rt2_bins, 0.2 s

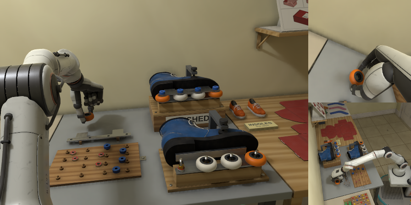R 808 257 66, 2 0 -100, 100 -1 2, 31, tips 21 31 177, 21 102 178, 9 64 89, -14 60 80, -31 59 73. Base. Camera -110 -239 516, 90 20 -38, 19 -98 -5

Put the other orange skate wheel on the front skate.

0 109 102 148 128 128 119 225 128 128 128 128 128 128 128 128 128 128 129 127 128 128 128 128 128 128
